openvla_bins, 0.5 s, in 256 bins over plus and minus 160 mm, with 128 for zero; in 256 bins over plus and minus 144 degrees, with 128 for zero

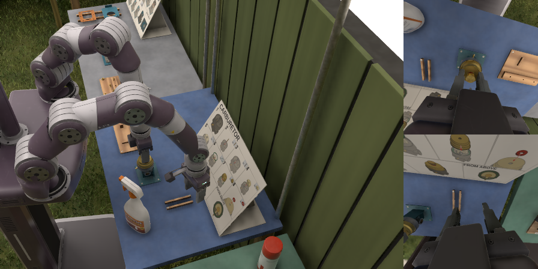R -24 191 1391, -4 67 74, 59 62 -52, 54. L -208 75 1502, -3 66 75, -37 -70 61, 30. Base. Camera 1292, 3 -67 -75

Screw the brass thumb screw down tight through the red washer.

128 128 128 128 128 128 145 128 128 128 129 93 89 81 128 128 128
